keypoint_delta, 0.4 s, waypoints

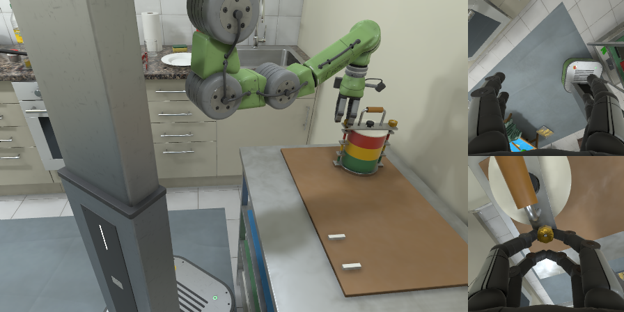R 363 441 882, -1 100 0, -24 0 -97, 19, tips 18 -18 146, 18 17 146, -18 5 142, -18 -5 142. L -450 434 1237, 0 100 0, 83 0 -55, 126, tips 18 74 147, 18 -74 147, -18 -74 147, -18 74 147. Base. Camera 629, 2 56 83, 100 -3 0

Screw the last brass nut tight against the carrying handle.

R502498506506501482496501519t500527487i498464480m500477486r500523486 L500500500499500500499500500 B500500500
